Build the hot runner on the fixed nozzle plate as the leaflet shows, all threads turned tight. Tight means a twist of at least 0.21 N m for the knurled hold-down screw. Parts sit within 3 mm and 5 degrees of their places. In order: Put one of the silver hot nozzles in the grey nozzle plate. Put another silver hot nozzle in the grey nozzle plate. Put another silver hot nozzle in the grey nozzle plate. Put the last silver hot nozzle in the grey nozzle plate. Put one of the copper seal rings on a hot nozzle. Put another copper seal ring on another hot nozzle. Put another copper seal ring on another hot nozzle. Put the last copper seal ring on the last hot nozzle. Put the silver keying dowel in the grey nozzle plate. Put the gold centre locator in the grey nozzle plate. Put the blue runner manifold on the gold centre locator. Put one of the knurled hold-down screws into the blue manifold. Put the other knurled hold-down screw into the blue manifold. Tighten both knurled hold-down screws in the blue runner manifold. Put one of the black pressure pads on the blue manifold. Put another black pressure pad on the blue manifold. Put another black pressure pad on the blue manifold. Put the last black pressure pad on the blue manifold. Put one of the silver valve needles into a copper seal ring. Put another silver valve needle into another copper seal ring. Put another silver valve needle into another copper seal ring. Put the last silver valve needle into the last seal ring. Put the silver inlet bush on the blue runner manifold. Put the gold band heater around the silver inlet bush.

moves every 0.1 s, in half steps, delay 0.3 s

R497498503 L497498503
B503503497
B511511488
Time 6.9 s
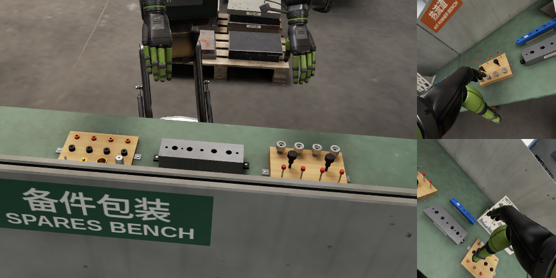C542 R474679522500600500518499402096t515488623i521606624m504606625r487607622l472604602e401648578 L571704557500600501482499598096t515512623i521394624m504394625r487393622l472396602e605684641

L501498499 B521521477
B530529467
B537536460
B542540455
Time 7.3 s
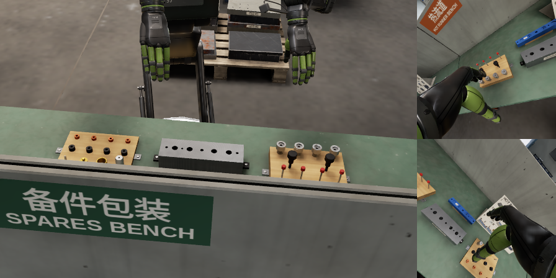C542 R473679520501600499515499401096t515488623i521606624m504606625r487607622l472604602e402648577 L570703553500600500485500599096t515512623i521394624m504394625r487393622l472396602e607684637

B543541454
B540538456
B535533461
B528526469
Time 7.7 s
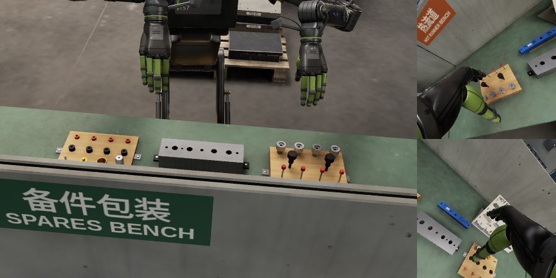C542 R474679506500600500503500400096t515488623i521606624m504606625r487607622l472604602e409648573 L575704527500600501497499600096t515512623i521394624m504394625r487393622l472396602e619684609

B518518480
B508508491
hold
hold
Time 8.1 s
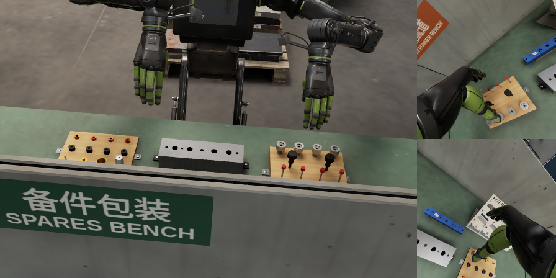C542 R472680495500600500492500400096t515488623i521606624m504606625r487607622l472604602e414648570 L574704505500600501508499600096t515512623i521394624m504394625r487393622l472396602e628684579

hold
hold
hold
R501500499
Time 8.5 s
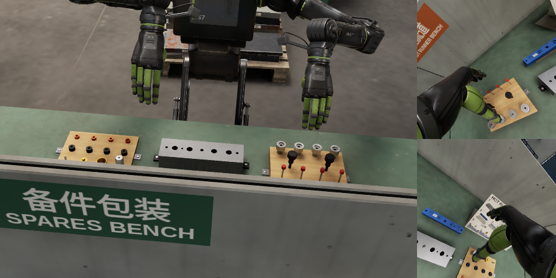C542 R471679496501600499491499400096t515488623i521606624m504606625r487607622l472604602e415648569 L573703505500600500509500600096t515512623i521394624m504394625r487393622l472396602e629684576

hold
hold
hold
hold
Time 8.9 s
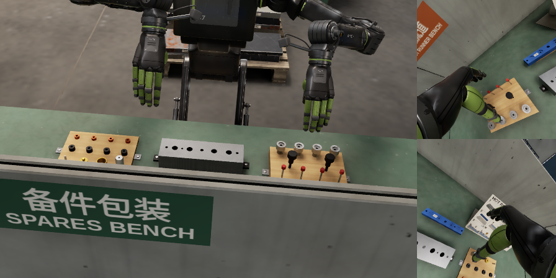C542 R472680495500600500491500400096t515488623i521606624m504606625r487607622l472604602e416648568 L574704503500600501509499600096t515512623i521394624m504394625r487393622l472396602e629684576

R499508501e503510497 L499506501e499510499
R499522501e503524497 L499522501e499524499
R500538503e501538499 L499536501e499538499
R500546503e500546497 L500546503e500546500
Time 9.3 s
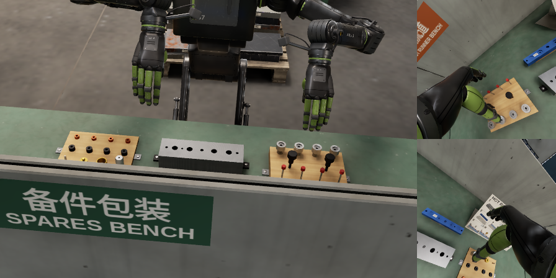C542 R472679495500600499491500400096t515488623i521606624m504606625r487607622l472604602e415648568 L574704504500600501509499600096t515512623i521394624m504394625r487393622l472396602e629684576

R497548503e499546499 L498548504e500544500
R497540503e500542500 L497542503e499542499
R497538503e501542499 L499538501e497542497
R499536501e501540499 L499536501e497540497
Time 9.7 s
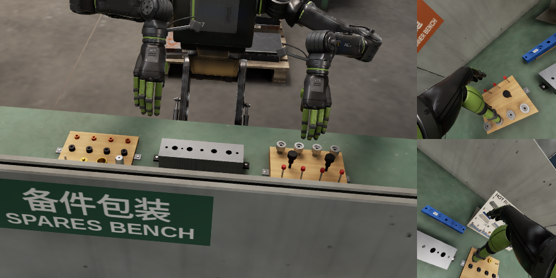C542 R472689495500600500491500400096t515488623i521606624m504606625r487607622l472604602e415655568 L574714504500600501509499600096t515512623i521394624m504394625r487393622l472396602e629691576

R499532501e503536497 L499530501e497536497
R500520503e504530499 L497518503e498530494
hold
L500498503
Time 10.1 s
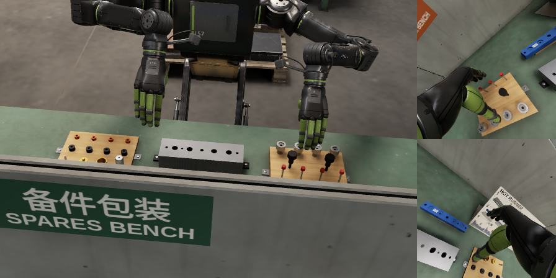C542 R472697495500600500491500400096t515488623i521606624m504606625r487607622l472604602e415664568 L574722504500600501509499600096t515512623i521394624m504394625r487393622l472396602e629700576

hold
hold
hold
Rm500499500
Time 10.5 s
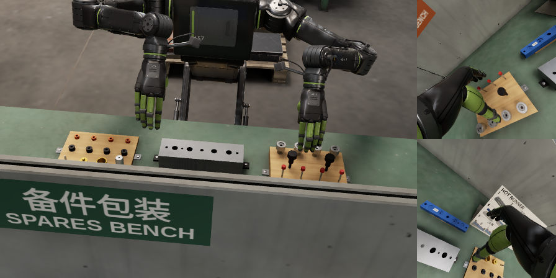C542 R472699495500600499491499400096t515488623i521606624m504606625r487607622l472604602e416668568 L574724504500600501509499600096t515512623i521394624m504394625r487393622l472396602e629704576

R497498503i498500500m500488501r500494501l500499500
Ri496500500m500457488r500467498l502482507
Ri495500500m502442464r502438474l505451500
Rm502454454r502443453l507437475
Ri498500500m502478464r503467451l505454453
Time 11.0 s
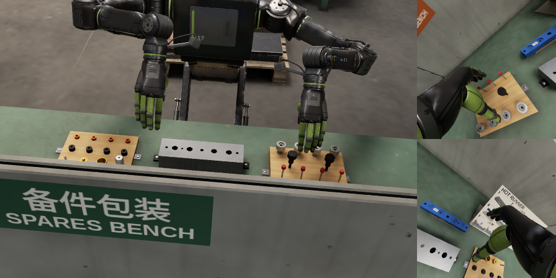C542 R472700495500600500491500400096t515488623i521606624m504606625r487607622l472604602e415668568 L574724504500600501509499600096t515512623i521394624m504394625r487393622l472396602e629704576

Rr502492471l503482460
Rm500498493l500499479
Rm500500495l501500496
Rr500501496l501501496
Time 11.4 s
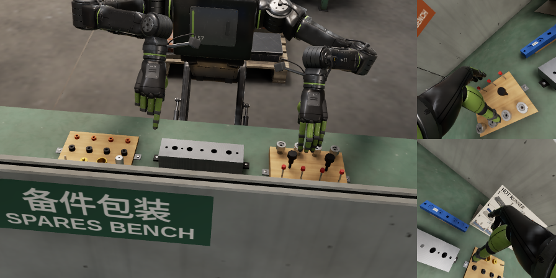C542 R472699495500600500491500400072t515488623i516604624m506545582r490540580l478539582e415668568 L574724504500600501509499600096t515512623i521394624m504394625r487393622l472396602e629704576

R501502504502500496500
R505506506503502492500l500501498
R511512509505502485500
R515516514509504476500e487514503
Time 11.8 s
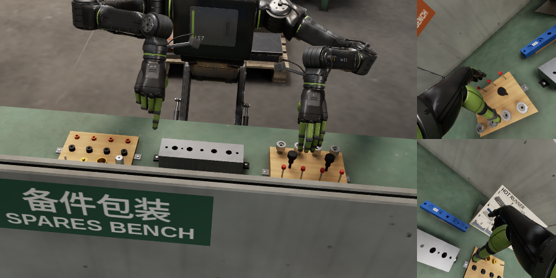C542 R472699495500600500491500400072t515488623i516605624m506544574r490539569l479538562e415668568 L574724504500600501509499600096t515512623i521394624m504394625r487393622l472396602e629704576

R520520517512506468500e484514506
R523522520517508461500e483516507
R527522524520510456500e480526507
R531518526522514449500e477532507
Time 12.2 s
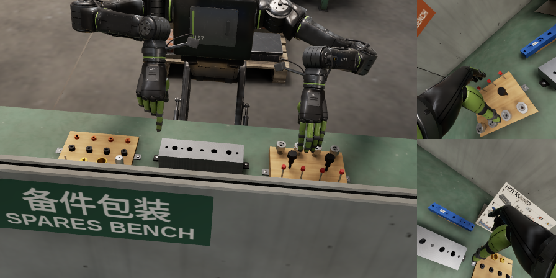C542 R475702497512599504490505401072t515488623i516605624m506544574r490540567l479539560e414670569 L574724504500600501509499600096t515512623i521394624m504394625r487393622l472396602e629704576

R532514527526518442500e474534510
R532506530531520438500e471534515
R529496530537524433500e471534518
R524486527543530430500e467536523
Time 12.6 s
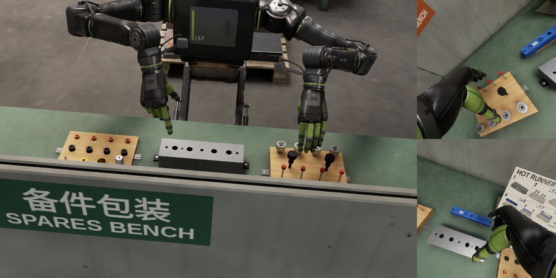C542 R482707502544589515486523404072t515488623i516605624m506544574r490540567l479539560e409675570 L574724504500600501509499600096t515512623i521394624m504394625r487393622l472396602e629704576

R514476519547534426500e469544522
R505468512553538421500e466542530
R489462502560542420500e467540532
R471462491565544419500e465544536
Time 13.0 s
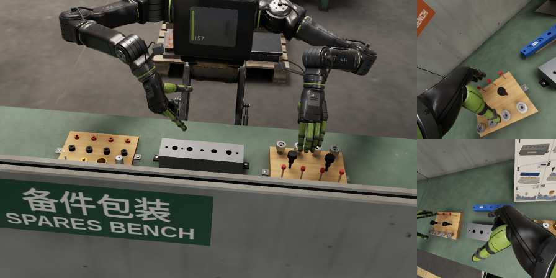C542 R491705508583551523489555417072t515488623i516605624m506544574r490540567l479539560e402683575 L574724504500600501509499600096t515512623i521394624m504394625r487393622l472396602e629704576

R454460482567546419500e466534540
R434472473573548417500e467534545
R417482467577548416500
R400498463580548416500
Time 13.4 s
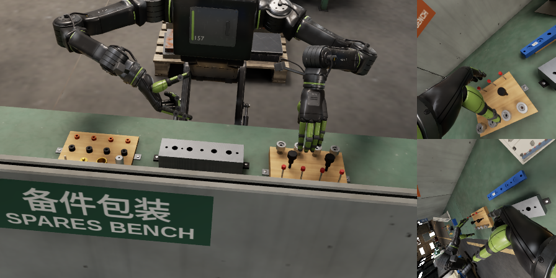C542 R490695508599487501512586450072t515488623i516605624m506544574r490540567l479539560e395691582 L574724504500600500509500600096t515512623i521394624m504394625r487393622l472396602e629704576

R387518463582550414500
R376538468582552414500
R371558478583550416500
R372574491582550414500
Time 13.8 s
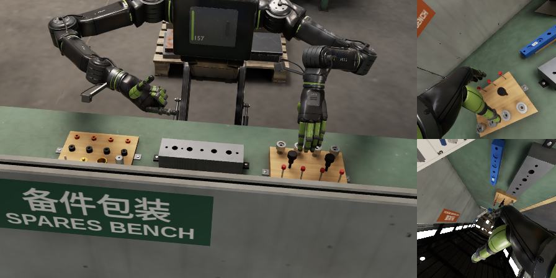C542 R471690498566447447557582490072t515488623i516605624m506544574r490540567l479539560e388699593 L574724504500600501509499600096t515512623i521394624m504394625r487393622l472396602e629704576

R376590505580552416500
R385602521579552420500
R396608539576552422500
R409608557571554426500e488492553
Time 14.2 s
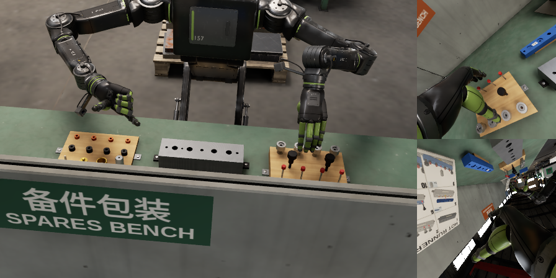C542 R440703491507473404595532498072t515488623i516605624m506544574r490540567l479539560e382703606 L574724504500600501509499600096t515512623i521394624m504394625r487393622l472396602e629704576

R419602566568554432500e491498550
R432578565560554439500e493492541
R443546556551552446500
R450516547544548456500
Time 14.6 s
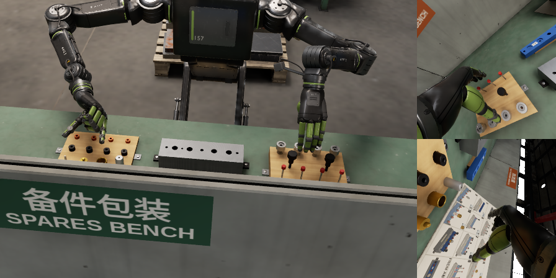C542 R415729498471538412592485463072t515488623i516605624m506544574r490540567l479539560e379701618 L574724504500600501509499600096t515512623i521394624m504394625r487393622l472396602e629704576

R461502543539542463500
R475498544536538465500
R486496544532532467500
R493492543530526471500
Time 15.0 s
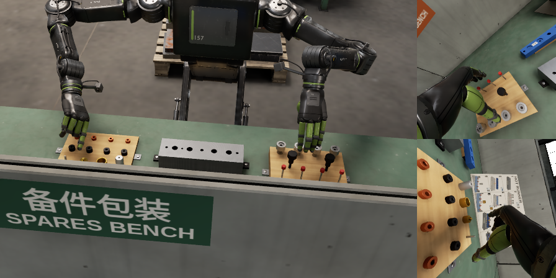C542 R402743512469580449560475424072t515488623i516605624m506544574r490540567l479539560e378698625 L574724504500600501509499600096t515512623i521394624m504394625r487393622l472396602e629704576

R497492542527522473500
R503492540524518476500
R506490534521514481500
R508490527518512484500
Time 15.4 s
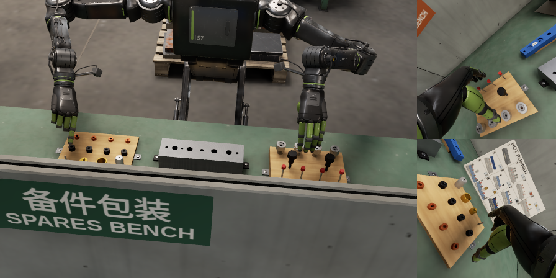C542 R398744523482596478533485407072t515488623i516605624m506544574r490540567l479539560e377696628 L574724504500600501509499600096t515512623i521394624m504394625r487393622l472396602e629704576

R506492522513508488500
R503492516509506492500
R502494509
R502496506501500499500
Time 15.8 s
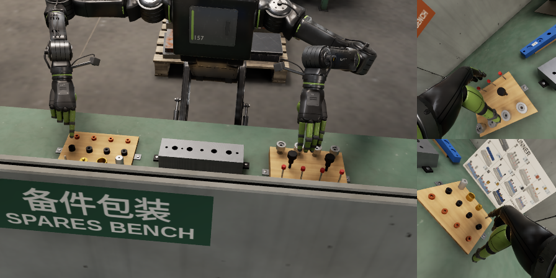C542 R399742531496600496520496402072t515488623i516605624m506544574r490540567l479539560e377695630 L574724504500600501509499600096t515512623i521394624m504394625r487393622l472396602e629704576

hold
hold
R500498500
hold
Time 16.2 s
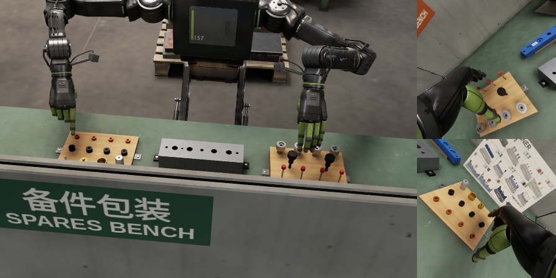C542 R400742533500600500518500402072t515488623i516605624m506544574r490540567l479539560e377694630 L574724504500600501509499600096t515512623i521394624m504394625r487393622l472396602e629704576

Lr500502500
Li501500500m501500500r500520501l501508504
Li502500500r501552487l503537506
Lm502500500r502563458l507561486
Li502500500r502544447l507556457
Lr502516459l505528452
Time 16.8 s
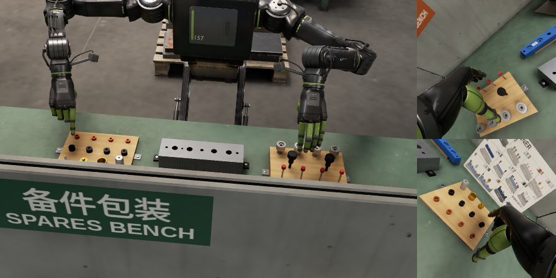C542 R400742533500600500518500402072t515488623i516605624m506544574r490540567l479539560e377694630 L574724504500600501509499600096t515512623i521394624m504394625r487398622l472397603e629704576

Lr501502485l501504470
Lr500500498l500499493
Lr500500498l500500498
L508498503r500499497
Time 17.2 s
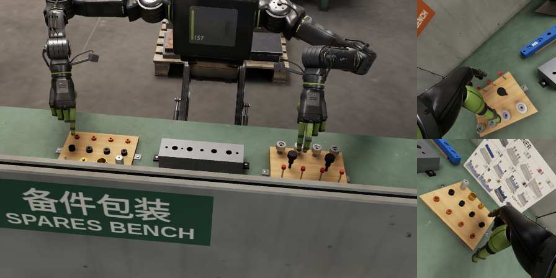C542 R400742533500600500518500402072t515488623i516605624m506544574r490540567l479539560e377694630 L574724504500600501509499600096t515512623i524395624m506394625r490460572l480463570e629704576

L527500506
L550502512501502499500r500500498l500500499e529484539
L573502519e539470556
L588500527e542464569
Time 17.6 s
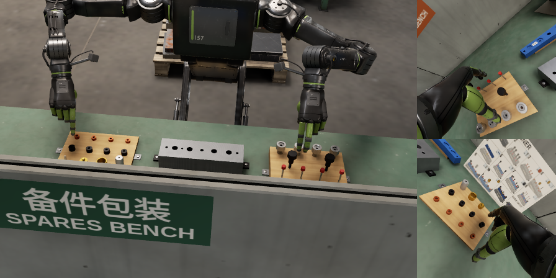C542 R400742533500600500518500402072t515488623i516605624m506544574r490540567l479539560e377694630 L574724504500600501509499600096t515512623i524395624m506394625r490460568l479461561e629704576

L593500530e543468582
L587498532e535472579
L575496530499498501500
L555496523499496501500
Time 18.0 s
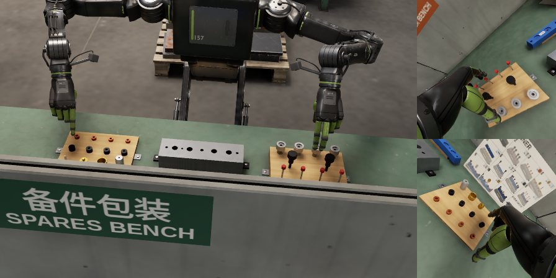C542 R400742533500600500518500402072t515488623i516605624m506544574r490540567l479539560e377694630 L588725507501600502510498600096t515512623i524395624m506394625r490460566l479461560e637699588

L532498515
hold
L501498501
hold
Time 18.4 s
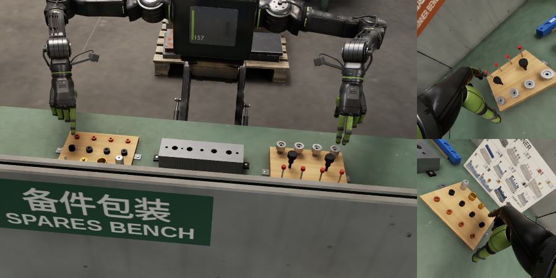C542 R400742533500600500518500402072t515488623i516605624m506544574r490540567l479539560e377694630 L605725513500600501509499600096t515512623i524395624m506394625r490460566l479461560e642694602

hold
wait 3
L500496500
hold
hold
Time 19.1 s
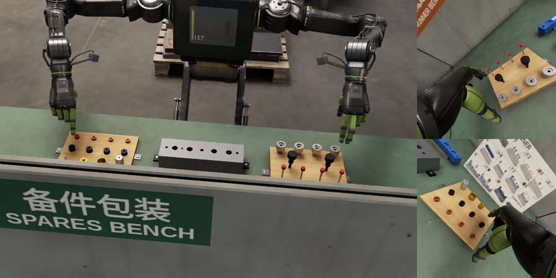C542 R400742533500600500518500402072t515488623i516605624m506544574r490540567l479539560e377694630 L606725514500600501508499600096t515512623i524395624m506394625r490460566l479461560e643693604

Rt500501500i500499500 Lt500499500i500501500m500501500
Rt500512501i499489501 L499502501t500488501i500515501m500512500
Rt500511501 L499506501
Rt500513500i500485496 L501510501t500486501i500513500m500512500
Rt500511494i500486489 L501516501t500488500i500511500m500512500
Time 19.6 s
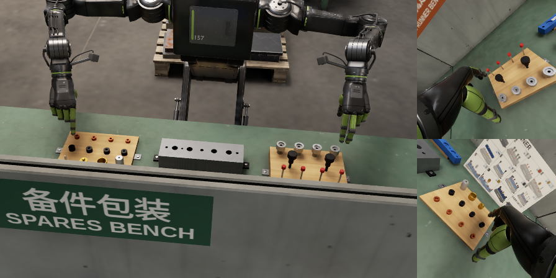C542 R400742533500600500518500402071t515488623i516605624m506544574r490540567l479539560e377694630 L606724514500600501508499600096t515512623i524395624m506394625r490460566l479461560e643694604

Rt500513487i501485483 L501522501t500487500i500511500m500512500
Rt501512484i501489487 L500528500t500494500i500505500m500512500
Rt501510487i502490493 L499534501497500500500t500495500i500504500m500505500
Rt501513493i501490498 L500538503t499500500i500501500m501500500
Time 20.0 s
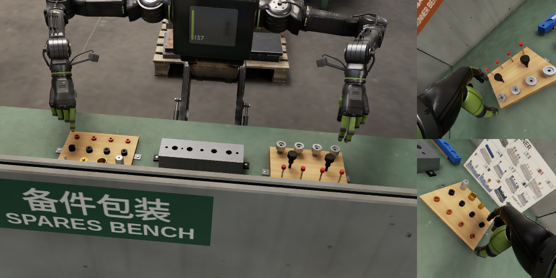C542 R400742533500600500518500402047t515503623i515586621m506544574r490540567l479539560e377694630 L606727514500600501508499600071t515497624i524412625m506409625r490460566l479461560e643694604

Ri501495499 L501536501t500491499i500505499m500502499r500500499l500500499
Rt501508499i501495500 L500532500t500497500i500501500m500502500r500499500l501500500
Rt500499500i500498500r500500499 L500526500t501491500i500505500m500506500r500500499l500500499
Rt500504498i501491497m500500498r500500497l500500498 L501520501t500502500i500499500m500501500r500500501l500500501
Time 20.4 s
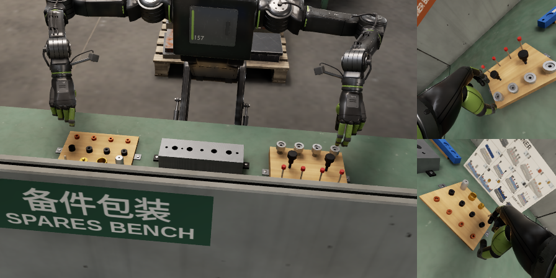C542 R400742533500600500518500402025t516518607i517572608m506544574r490540567l479539560e377694630 L606734514500600500508500600055t515489624i524419625m506419625r490460566l479461560e643694606

Rt500501500i500498500m501500500r500500499l500499500 L499514501t500502500i500499500
Rt500503500m500500501l500500501 L499510501m500498500
Rt500501500i500498500m500500501l500500501 L500506500
Rt501509497i502491496m500500498r500500498l500501498 L500504500
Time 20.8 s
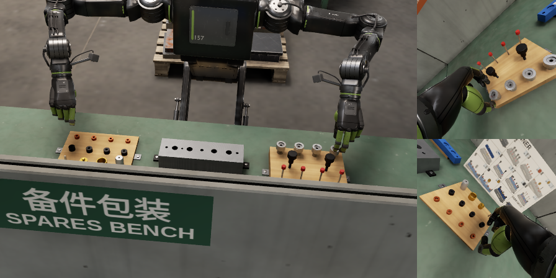C542 R400742533500600500518500402016t517524606i517567607m506543574r490540566l479539559e377694630 L606740514500600500508500600044t515482624i524423625m506422625r490460566l478461559e643694606

Rt500501500i500498500m500501500r500500501l500500499
Ri499504502m500500501l501500500
Rt500496502l500500501
Rl500500501
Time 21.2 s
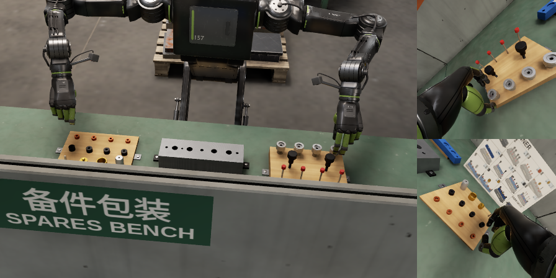C542 R400742533500600500518500402012t517527606i518564607m506543574r490540566l479539560e377694630 L606742514500600500508500600050t515486624i524421625m506421625r490460567l478461560e643695606

Ri500501500
hold
R501498501
hold
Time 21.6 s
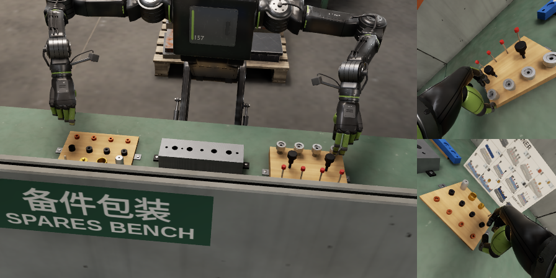C542 R400742533500600500518500402012t517528606i518566608m506543574r490540566l478539560e377694630 L606743514500600500508500600050t515486624i524421625m506421625r490460567l478461560e643695606

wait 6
L501510501t500495500i500505500m500505500
L501520501t500494500
L501524501i500505500m500505500
L500522503t500496500i500505500m500505500
L500514503t500496500i500505500m500505500
L500502500i500505500m500505500
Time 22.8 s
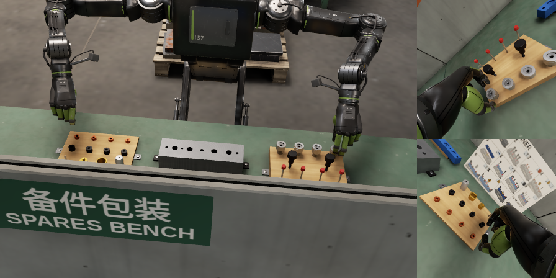C542 R400742533500600500518500402012t517528606i518566608m506543574r490540566l478539560e377694630 L606745514500600500508500600044t515483624i524424625m506424625r490460567l478461560e643695606

Lt500496500i500505500m500505500
L500498500t500496500i500505500m500505500
Lt500496500i500505500m500505500
Lt500496500i500505500m500505500
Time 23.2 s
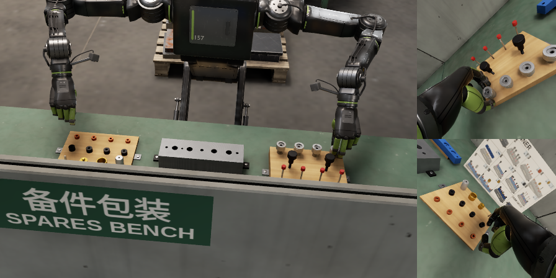C542 R400742533500600500518500402012t517528606i518566608m506543574r490540566l478539560e377694630 L606748514500600500508500600033t515478624i524430625m506430625r490460567l478461560e643695606

Lt500499500i500501500m500501500
Lt501489497i499504498m500504498r500500498l501500498
Lt502478494i498509497m500509496r500500497
Lt503471490i498513496m499513494l501500497
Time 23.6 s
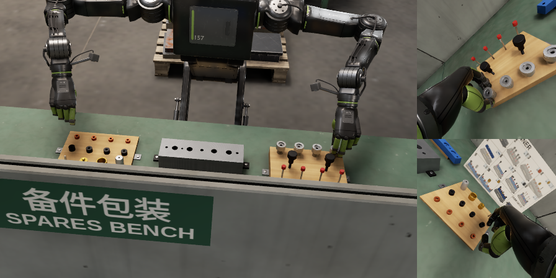C542 R400742533500600500518500402012t517528606i518566608m506543574r490540566l478539560e377694630 L606748514500600500508500600025t515475625i524435626m506435626r490460567l478461560e643695606

L500496500t502473491r500500497l501500497
L500486500t502473490i498515495m499514494r500500497
L500470500r500500497l501499497
L499448501r500500497
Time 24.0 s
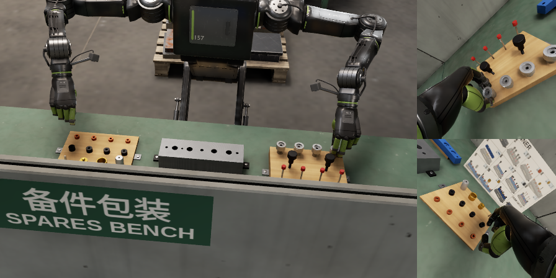C542 R400742533500600500518500402012t517528606i518566608m506543574r490540566l478539560e377694630 L606748514500600500508500600022t515472624i524435625m506435625r490460564l479461558e643695606

L500430503r500500497l500500498
L499422501l500500498
L493422501r500499497l500500498
L467432499
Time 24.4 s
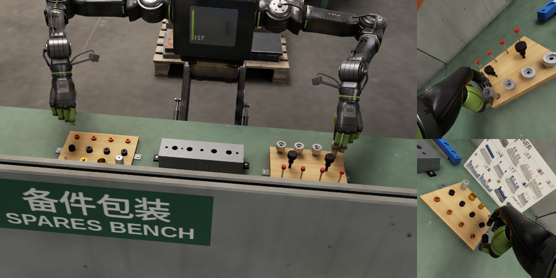C542 R400742533500600500518500402012t517528606i518566608m506543574r490540566l478539560e377694630 L606740514500600500508500600022t515472624i524435625m506435625r490460560l480460554e643695606

L441446499503500500500
Re499500501 L414468499r499499499l500499499e482506441
L398488499
L391496500
